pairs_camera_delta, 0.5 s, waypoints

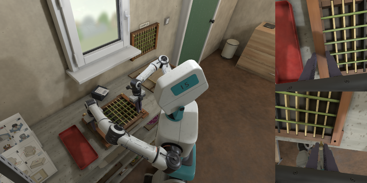R 13 148 1318, 10 79 60, 71 -48 51, 14. L -303 266 1214, -3 72 69, 71 -48 53, 29. Base. Camera 1147, 2 -72 -69

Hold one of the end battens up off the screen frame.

R: position x=-136 y=+92 z=-101 rotation rx=-0.6 ry=-0.2 rz=+0.2 grip=-14 | L: position x=-49 y=+64 z=-77 rotation rx=+0.0 ry=+0.1 rz=-0.1 grip=-29 | base forward=+0 left=+0 turn_left=+0.0
